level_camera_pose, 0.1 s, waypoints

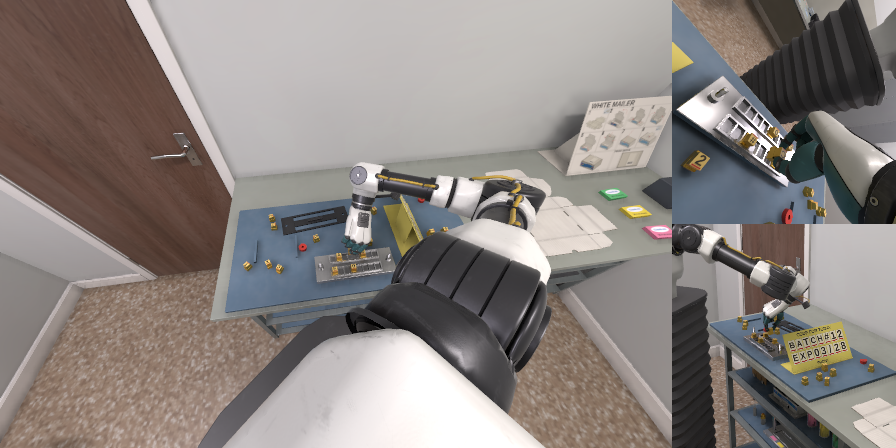R 46 604 365, -35 94 -4, 12 0 -99, 3, tips 15 34 124, 16 60 125, 7 45 63, -10 43 55, -22 42 51. Base. Head -46 53. Camera 1548, 0 80 60, 100 0 0
R512651341465594496512500401003t500500500i500500500m500500500r500500500l500500500 B500500500 E500500

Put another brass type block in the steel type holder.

R512653340466594495514500401000t501511496i502489496l501500500 E501500
